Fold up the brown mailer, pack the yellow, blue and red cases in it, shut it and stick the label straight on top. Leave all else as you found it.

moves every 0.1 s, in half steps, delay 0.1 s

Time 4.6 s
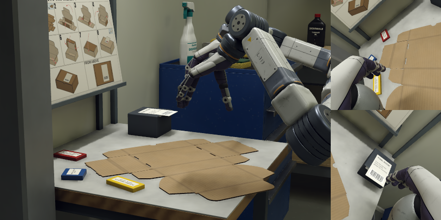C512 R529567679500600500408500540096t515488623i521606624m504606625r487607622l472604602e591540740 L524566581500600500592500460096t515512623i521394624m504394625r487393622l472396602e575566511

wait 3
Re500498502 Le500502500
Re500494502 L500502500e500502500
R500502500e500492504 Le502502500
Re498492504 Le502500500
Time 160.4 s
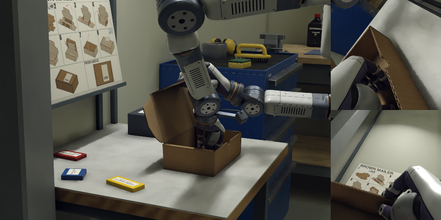C512 R510561633403518481480402508000t516540624i520552626m505552624r488549622l472549609e641575634 L529610613484598510458502409032t515476625i521429626m504430625r488430622l472428609e505504535

R481532508503502512500t500510496i500492497m500498499r500497499l500499500e475502508
R498506500493500485500t501500500i500501500m500501500r500500499l501500500e520500526 Li501497501
R515484493483500467500t500498500i500504501m500503500r500502500l500501499
R521476490481500463500t501500500i499501500m500501500r501499499l500501500
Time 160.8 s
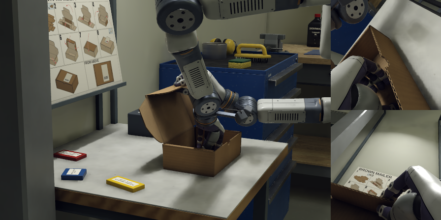C512 R509562634403517482481402507001t516538624i521554626m505553624r487552623l472551610e640575635 L529610613483598509459501409032t515477625i521429625m504430625r488430622l472428609e505504535

R519476490481500461500t500499500i499502500m500502500r501501500l499502500
R515478493483500461500t500493500i500508499m500507500r500510500l500506500 Li501497501
R513476493481500463500t499484500i500520498m500515501r501517499l500520500
R512474495481500465500t499487501i501516499m500513501r500513499l500517500 Lt503498499
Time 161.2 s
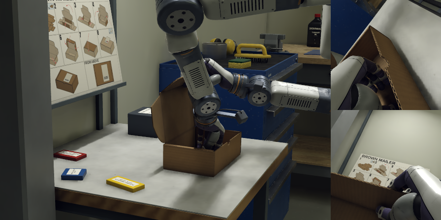C512 R513559632409536479461410517009t516534624i520558626m505558624r488557623l472555610e646574641 L529610613484598509458501409032t515477625i521429625m504430625r488430622l472428609e505504535

R512474495483500465500i500509500m499509501r500508499l500509500
R512474495485500463500t500499500i501500500r500505500l501505499 Li500498501
R523458488485500465500t500495500i500504500m499507500r500509500l501508499
R539438481485500469500m500506500
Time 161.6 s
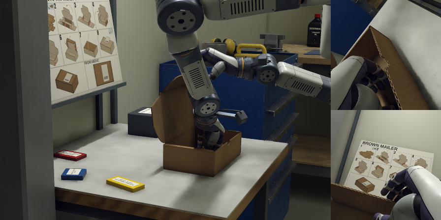C512 R517552630421556474439426528032t515523625i521571625m504570625r488571622l473572609e645572656 L529610613484598510458502409032t515477624i521430625m504430625r488430622l472428609e505504535

R535446483490500479500t500495500i500504500
R517474493 Lt503497500i501498502
hold
Lt502497500
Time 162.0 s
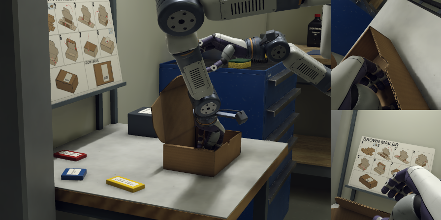C512 R523545628426561471432433531042t515519625i521575625m504575625r488576622l473577609e644572658 L529610613484598510458502409031t516477624i521430625m504430625r488430622l472428609e505504535

hold
R496502502 Lt501498501
R498502502t500505500i500497500m500496500r500496500l500496500 L496522494t500496500i501500500m500502500r500502500l500502500
R511502507502488496500i500495500m500495500r500495500l500495500 L496488494t499497500i500503500m500501500
R525502514505472492500 L496444494t499493498i500508498m500503499r500505500l500505500
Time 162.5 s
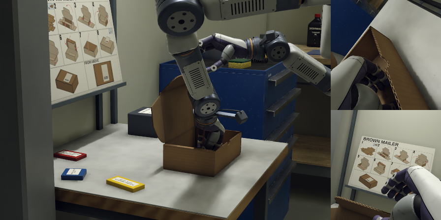C512 R523546628427561471432433531038t515521625i521574625m504573625r488574622l473575609e644572658 L529610613484598510458502409029t516474624i521430626m504431625r488431622l472428609e505504534

R538502519509462489500t501507499 L490408479502500496500t500490497i500510498m500503499
R546500518509458489500t500501500 L484400453507500489500t500491498i500508498m500504499
R543500512507462489500 L478428432511500485500t499505502i500498501m500499501
R524500504 L482464451t499503502i500498501m500499501
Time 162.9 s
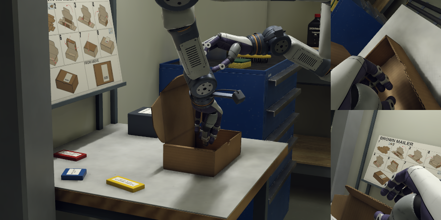C512 R530546631440568458423437509030t515526624i521570625m504570625r488571622l473572609e646560684 L527595607488599512459506409012t516465622i521440624m504435624r488435622l472433609e504491528

L490492477t499506502i500496501m500501501
R498502500500498500500
hold
Li500499500
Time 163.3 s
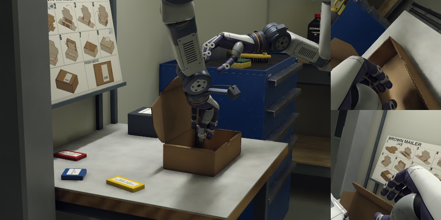C512 R532546631444570455421439503031t515524624i521570625m504570625r488571622l473572609e646552694 L525592603491599514459509409020t515471624i521436625m504435625r488435622l472433609e505487521

hold
hold
hold
hold
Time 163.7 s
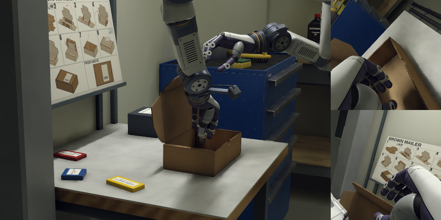C512 R533546631444570455421439503031t515524624i521570625m504570625r488571622l473572609e646552694 L525592603491599514459509409021t515471625i521435625m504435625r488435622l472433609e505487521

R514500503502488498500 L488490473506502496500
R530498503504478496500 L475480444511502489500
R541498509507466491500 L456480411521502482500
R541504507509462489500 L447490398526502478500e540524378
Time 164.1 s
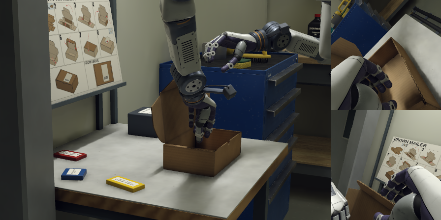C512 R538546631452572450420441491031t515524624i521570625m504570625r488571622l473572609e647540704 L521589594497598521459518411021t515471625i521435625m504435625r488435622l472433609e507486509

R528518502517466487500 L437500399530500475500
R515534489525472486500 L432502407530498473500e552570399
R508544475531474487500 L427502424532496473500e548578424
R508546471533474487500 L428504430530494475500e538574451
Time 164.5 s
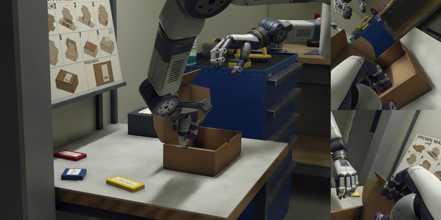C512 R542552630469583454419451467031t515524624i521570625m504570625r488571622l473572609e640525714 L510588577513591540464542417021t515471625i521435625m504436625r488435622l472433609e517497489

R509546469533474487500 L450502454521494484500e520546478
R508548471533474487500 L476502480509496491500e511526491
R500552476533476491500 L496500498502500498500
R492556481536478497500
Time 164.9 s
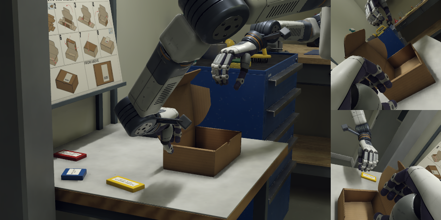C512 R544560625481593467423465447031t515524624i521570625m504570625r488571622l473572609e631527714 L503588572519585549470553420021t515471625i521435625m504436625r488435622l472433609e520503486

R486566481536480503500
R481570484539480507500
R477570484537480507500
R475572486535476505500
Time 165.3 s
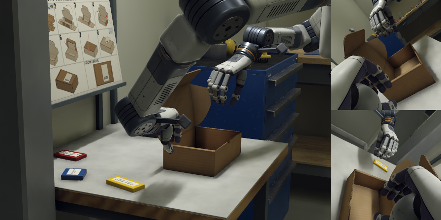C512 R541573623482598488432479430031t515524624i521570625m504570625r488571622l473572609e620532710 L503588572519585549470553421021t515471625i521435625m504436625r488435622l472433609e520503486

R473574486528472502500
R467576489524466500500
R467578491520466498500
R469582493518470497500
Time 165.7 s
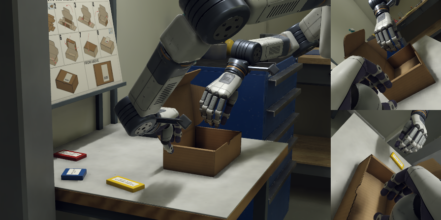C512 R536588621482598503448493415031t515524624i521570625m504570625r488571622l473572609e609535704 L503588572519585549470553420021t515471625i521435625m504436625r488435622l472433609e520503486

R481598494512480497500
R492604497
R502576500
hold
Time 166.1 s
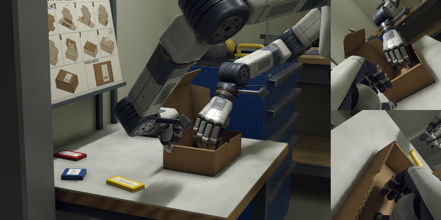C512 R532608620483598508458500409031t515524624i521570625m504570625r488571622l473572609e602540698 L503588572519585549470553420021t515471625i521435625m504436625r488435622l472433609e520503486

hold
hold
R500500500
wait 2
R502500500
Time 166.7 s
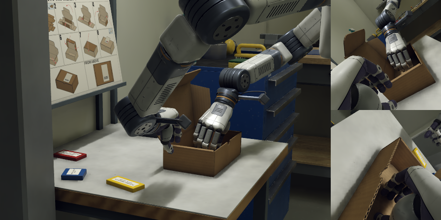C512 R532608620483598508458500409031t515524624i521570625m504570625r488571622l473572609e602540698 L503588572519585549470553420021t515471625i521435625m504436625r488435622l472433609e520503486

hold
R502498500
hold
hold
